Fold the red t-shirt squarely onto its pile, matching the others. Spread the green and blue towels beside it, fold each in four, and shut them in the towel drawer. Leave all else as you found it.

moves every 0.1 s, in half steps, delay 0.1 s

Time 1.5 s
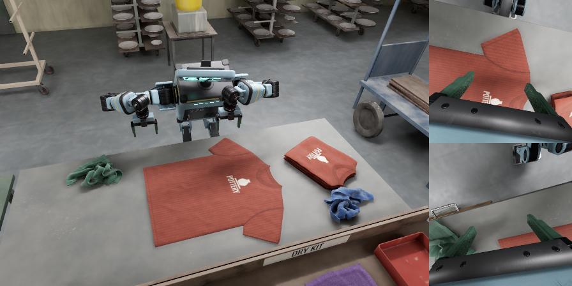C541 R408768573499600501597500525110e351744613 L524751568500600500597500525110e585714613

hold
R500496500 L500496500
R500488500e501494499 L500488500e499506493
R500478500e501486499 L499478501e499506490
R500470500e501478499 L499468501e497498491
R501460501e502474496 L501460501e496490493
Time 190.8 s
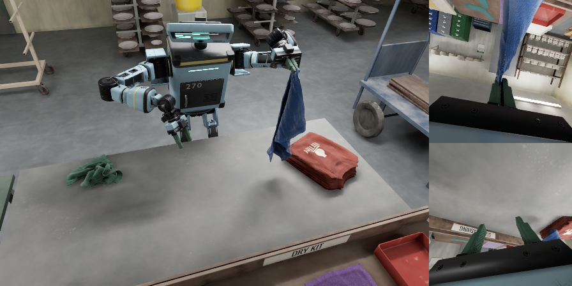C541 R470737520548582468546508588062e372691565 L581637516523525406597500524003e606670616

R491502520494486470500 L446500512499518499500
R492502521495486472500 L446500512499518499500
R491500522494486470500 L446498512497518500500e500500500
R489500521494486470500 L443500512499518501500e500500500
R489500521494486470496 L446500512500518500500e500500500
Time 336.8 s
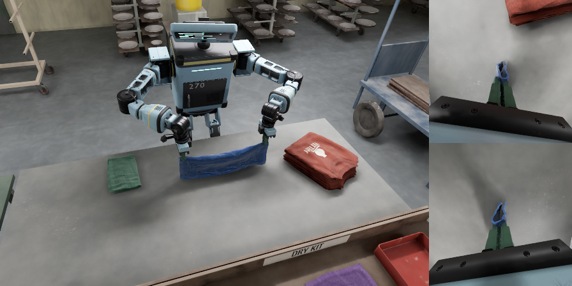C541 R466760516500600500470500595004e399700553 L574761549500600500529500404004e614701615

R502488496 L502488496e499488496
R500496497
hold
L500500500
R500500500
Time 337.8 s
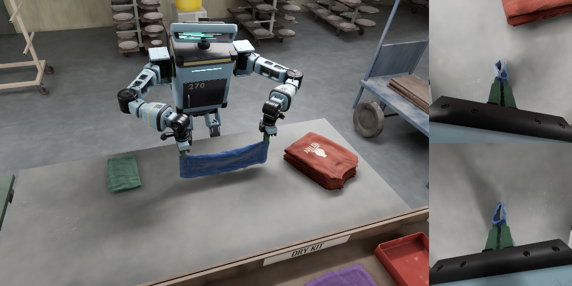C541 R467757515500600500470500595004e400700553 L575758548500600500529500404004e614699615

hold
hold
hold
hold
hold
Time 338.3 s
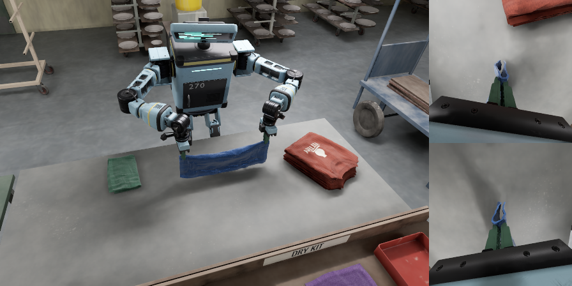C541 R467757515500600500470500595004e400700553 L575758548500600500529500404004e614699615

hold
hold
R502500496 L502500496
R502500490 L505500490
R502502482 L508500482
R505502473 L509502475
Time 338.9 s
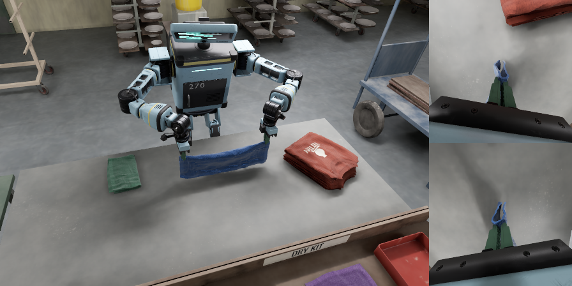C541 R467757512500600500470500595004e401700553 L575758546500600500529500404004e613699613

R505506468499502501500 L514508471
R504514469 L515514472499500499500
R498522486493500498500 L509522489492500497500
R494528505485500495500 L501528507486500494500
R490530518483500494500e460506513 L497530520485500495500
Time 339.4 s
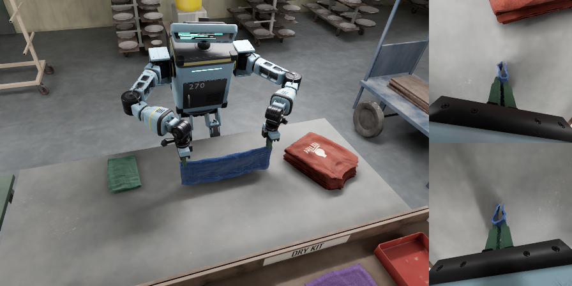C541 R467762507502600495471505595004e402702552 L578763541502600495529494405004e612702613

R491528522485500495500 L496528523485500495500
R494528522485500495500 L496530523485500495500
R492530524485500495500 L495530524483500494500
R492526524483500494500 L494526525483500494500
R491524525483500494500 L494524525483500494500
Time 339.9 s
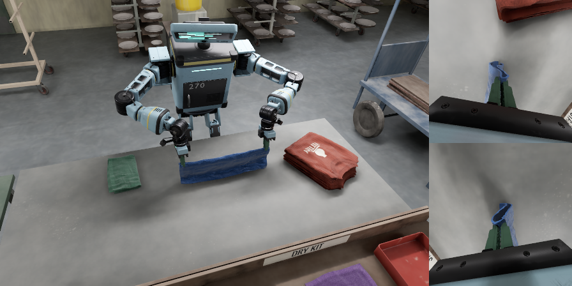C541 R465770514506598480471521593004e393705556 L576771548506598480528479406004e618705621

R491526525483500497500 L494524525483500494500
R492524527483500497500 L494526525485500495500e513508526
R492524527483500494500 L494526525483500497500e512508524
R491524525483500494500 L494526525482500495500
R492526527483500494500 L492526527483500494500
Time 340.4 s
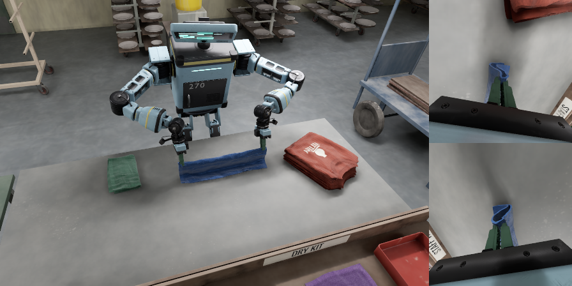C541 R463777521511593465473536589004e385709561 L574778555510593465527463411004e621709628

R494522525482500495500 L494522525483500494500
R492524527482500495500 L494522525483500494500
R492524527483500494500 L494522525483500494500
R492522527485500495500 L494524525483500494500
R492522527485500495500 L492524527483498494500
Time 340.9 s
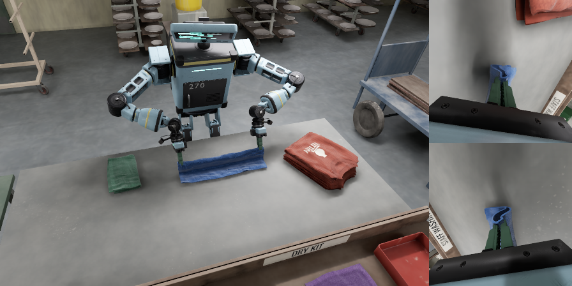C541 R461783528515586451475551582004e380715566 L572784562515586451525449418004e623714634

R492524527485500495500 L493524528485498495500
R491524528485500495500 L493522528485500495500
R491522528483500494500 L492522527483500494500
R492520529483500494500e488520517 L492520527483500494500
R491518531486500497500 L492518529485500495500
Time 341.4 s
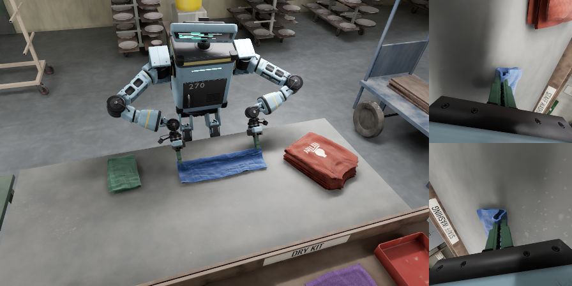C541 R459789536519577439478564573004e376721571 L570791569519577439523436427004e623722639

R492516529487500498500 L492516529487500498500
R492516529490500498500 L492516529490500498500
R491514525492500497500 L494514525493500496500
R494508517 L497508517494500497500
R497504511 L497504511
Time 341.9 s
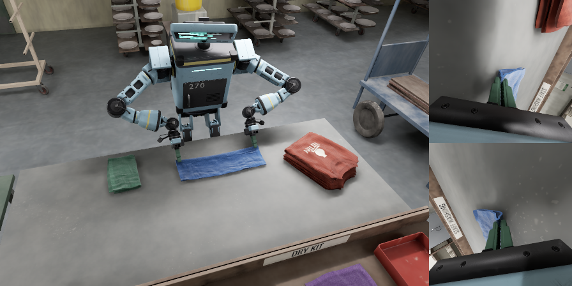C541 R457793542521571433479570568004e374726574 L568794576521571433521430432004e622726643

R498502504
hold
hold
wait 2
R500500500499500499510 L500500500500500500510
R500500500499500499504 L500500500500500500504
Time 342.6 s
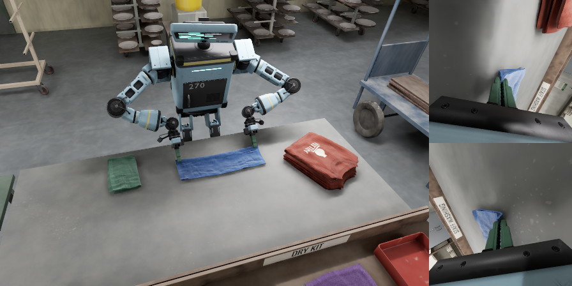C541 R457793543521571433479570568012e374726575 L568794577521571433521430432012e622727643

R500500500499500501511 L500500500499500499509
hold
R500498503500500500515 L500498503500500500511
R498494507 L498494507
R497490511 L495492510
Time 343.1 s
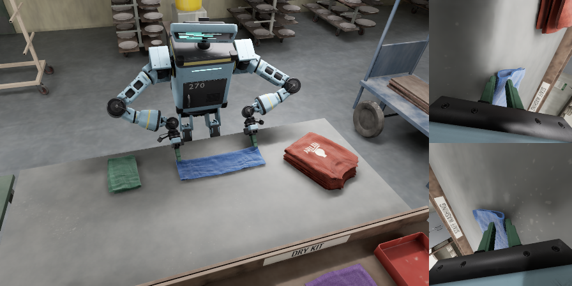C541 R457793544521571433479571568023e374726575 L568794578521571432521429432022e622727644

R494486517 L495488515e504492502
R494480520500500500504 L495480521500500500504
R495474515504500502500 L494474517504500502500
R498472510508500503503 L497472511508500503500
R498470504511500503500 L498468504511500503500
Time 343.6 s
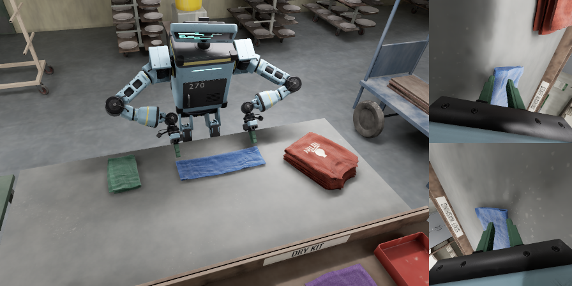C541 R455786548520574436478567571030e372723576 L566787582520574435522432430026e624724645

R499470501514500503500 L499468501514500503505
R501468499514500503500 L499470499515500505500
R500470497513500505504 L500472497513500505500
R500476497510500505500 L501476499508500503500
R502482496507500502500 L501482499507500502500
